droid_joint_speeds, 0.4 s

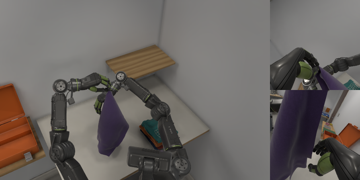R joints 102 22 -78 46 139 -94 -45, 530 -73 334, -32 23 -92, 8 97 22, 39, tips 15 20 124, 21 74 125, 4 74 125, -13 75 122, -28 77 110. L joints 109 6 -43 41 133 -83 -42, 465 -60 578, -16 -69 -71, 17 69 -71, 0, tips 15 -45 122, 22 -57 125, 4 -57 124, -13 -53 122, -28 -55 109. Torso joints 365. Base. Camera -324 329 1429, 59 -41 -70, -54 -84 5

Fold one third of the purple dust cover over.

[-0.02, 0.12, 0.01, 0.26, -0.01, 0.08, 0.11, 0.59, 0.000, 0.000, 0.000, 0.000, 0.000, 0.000, 0.000, 0.000, 0.000, 0.000, 0.000, 0.000, 0.000, 0.000, 0.000, 0.00, 0.00, 0.00, 0.00, 0.00, 0.00, 0.00, 1.00, 0.000, 0.000, 0.000, 0.000, 0.000, 0.000, 0.000, 0.000, 0.000, 0.000, 0.000, 0.000, 0.000, 0.000, 0.000, 0.000, 0.000, 0.000, 0.000]
